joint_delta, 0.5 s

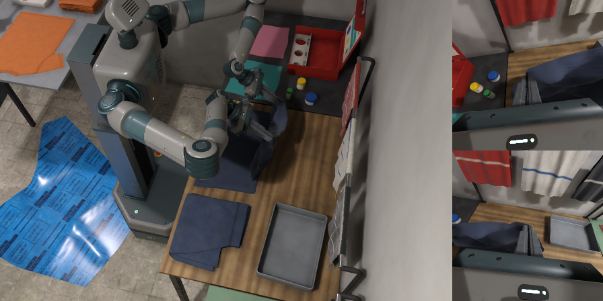R joints 106 30 -112 135 42 -86 113, 610 -111 1094, 76 0 -65, 0 -100 0, 3. L joints 91 36 -113 134 26 -87 109, 613 148 1002, 77 0 -64, 0 -100 0, 5. Torso joints 764. Base. Camera 688 -1049 2436, -14 53 -84, 97 22 -2

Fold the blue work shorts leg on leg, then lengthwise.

R502503494446500546464497 L506500507446513548471501 B473500501
